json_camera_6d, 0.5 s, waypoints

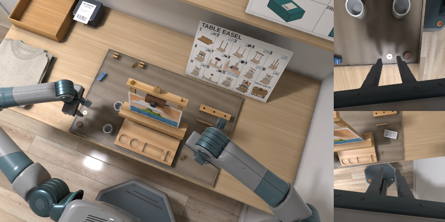R 122 160 1088, 0 28 96, 80 58 -17, 34. L -395 -7 1454, 0 28 96, -27 92 -27, 44. Camera 1455, 0 -28 -96
{"right": {"position": [0.122, 0.160, 1.088], "rotation": [0.601, -0.767, 0.226, 0.800, 0.576, -0.169], "gripper": 0.034}, "left": {"position": [-0.395, -0.007, 1.454], "rotation": [0.963, 0.257, -0.075, -0.268, 0.925, -0.270], "gripper": 0.044}}

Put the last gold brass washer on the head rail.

{"right": {"position": [0.122, 0.160, 1.088], "rotation": [0.600, -0.767, 0.226, 0.800, 0.576, -0.168], "gripper": 0.034}, "left": {"position": [-0.394, 0.000, 1.477], "rotation": [0.964, 0.257, -0.075, -0.268, 0.925, -0.270], "gripper": 0.025}}
